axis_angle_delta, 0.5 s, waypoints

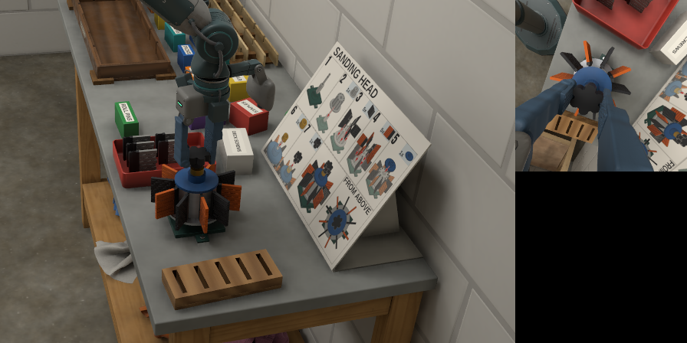R 671 -40 147, 0 1 -100, 98 19 0, 41. Camera 291 -1296 993, 30 78 -55, 95 -31 8

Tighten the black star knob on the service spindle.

position: -0.8 -2.3 0.0; rotation: -0.01 0.00 -1.00 66.7; gripper: 3.1
